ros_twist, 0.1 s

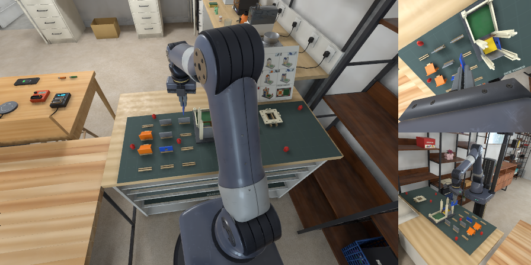R 566 75 220, 0 0 -100, -27 -96 0, 3. Base. Camera 13 137 747, 58 -14 -80, -23 -97 0

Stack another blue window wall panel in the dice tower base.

twist: {linear: {x: -0.077, y: -0.190, z: 0.039}, angular: {x: -0.01, y: 0.00, z: 0.44}}
gripper: {position: 0.000}
cmd_vel: {linear: {x: 0.000, y: 0.000}, angular: {z: 0.00}}
